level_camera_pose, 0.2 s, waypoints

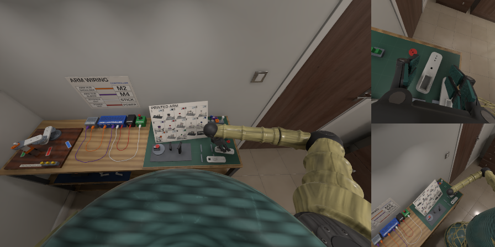R 278 783 410, 57 82 1, 1 0 -100, 70. Head 4 52. Camera 883, 0 79 61, 100 0 0
R570696353557582501501500400070 E500500

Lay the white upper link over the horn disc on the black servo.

R574700352556582494489500401070 E501500
